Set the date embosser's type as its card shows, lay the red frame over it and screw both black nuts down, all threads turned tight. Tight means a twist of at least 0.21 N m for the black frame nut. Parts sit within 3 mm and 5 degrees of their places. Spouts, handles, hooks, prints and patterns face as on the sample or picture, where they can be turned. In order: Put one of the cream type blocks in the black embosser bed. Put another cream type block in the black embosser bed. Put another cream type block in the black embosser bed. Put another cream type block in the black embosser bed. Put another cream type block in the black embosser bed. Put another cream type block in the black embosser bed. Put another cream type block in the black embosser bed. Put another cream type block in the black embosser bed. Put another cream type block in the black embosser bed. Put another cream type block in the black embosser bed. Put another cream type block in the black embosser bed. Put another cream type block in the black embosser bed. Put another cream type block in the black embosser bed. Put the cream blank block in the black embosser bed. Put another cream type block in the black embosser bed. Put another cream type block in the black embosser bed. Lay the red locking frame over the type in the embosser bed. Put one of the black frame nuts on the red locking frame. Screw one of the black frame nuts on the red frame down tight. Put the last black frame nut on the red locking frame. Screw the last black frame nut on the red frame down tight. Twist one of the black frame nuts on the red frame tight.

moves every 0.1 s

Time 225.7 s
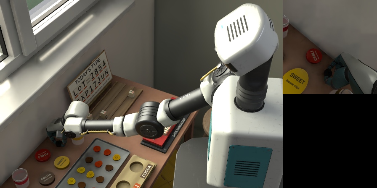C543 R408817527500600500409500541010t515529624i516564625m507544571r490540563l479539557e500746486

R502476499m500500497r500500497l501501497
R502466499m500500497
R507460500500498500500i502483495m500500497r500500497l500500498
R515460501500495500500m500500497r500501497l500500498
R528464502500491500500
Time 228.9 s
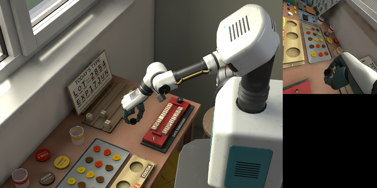C543 R485795534500600499403500474011t515529624i515564625m507545563r490542556l478542551e584718536

B481534449
B485527459
B492514478
hold
hold
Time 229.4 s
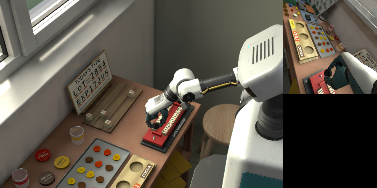C543 R504793527500600500401500485011t515529624i515564625m507545563r490542556l478542551e601719519

hold
Rt501516495
hold
hold
hold
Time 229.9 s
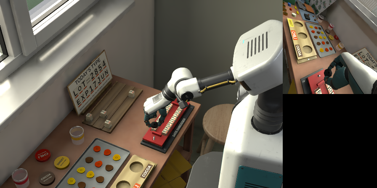C543 R503794528500600500401500485011t515529624i515564625m507545563r490542556l478542551e601718520

hold
hold
hold
hold
R500500498
